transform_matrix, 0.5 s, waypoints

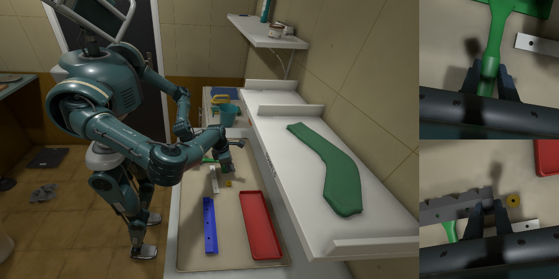R 525 -152 72, 35 1 -94, 4 -100 0, 18. L 404 -54 23, 41 2 -91, 3 -100 -1, 26. Base. Camera 368 -728 704, 9 77 -63, 100 -7 5
right matrix: 0.937 0.044 0.346 0.525 0.043 -0.999 0.011 -0.152 0.346 0.005 -0.938 0.072; gripper: 0.018
left matrix: 0.911 0.031 0.411 0.404 0.025 -0.999 0.020 -0.054 0.411 -0.008 -0.912 0.023; gripper: 0.026
base: 0.000 0.000 0.000

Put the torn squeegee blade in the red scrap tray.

right matrix: 0.939 0.010 0.343 0.570 0.011 -1.000 -0.001 -0.343 0.342 0.005 -0.940 0.075; gripper: 0.000
left matrix: 0.911 0.031 0.410 0.404 0.024 -0.999 0.021 -0.054 0.411 -0.010 -0.912 0.023; gripper: 0.000
